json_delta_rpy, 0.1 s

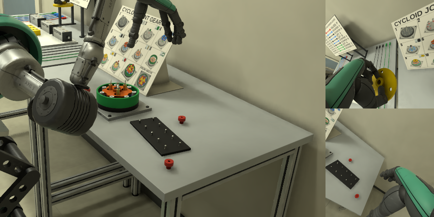R 342 -414 1214, 0 0 -100, 100 0 0, 96, tips 15 -12 123, 21 106 124, 4 106 125, -13 107 122, -28 104 102. L 489 429 1132, 1 0 -100, -86 -52 0, 10, tips 18 -30 106, 18 -63 108, 6 -45 63, -10 -43 56, -22 -42 51. Base. Camera -218 -1182 1469, 57 71 -41, 80 -59 7

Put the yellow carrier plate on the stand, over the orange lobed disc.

{"left": {"position": {"x": 0.1, "y": -9.9, "z": -3.3}, "grip": 0.00}}
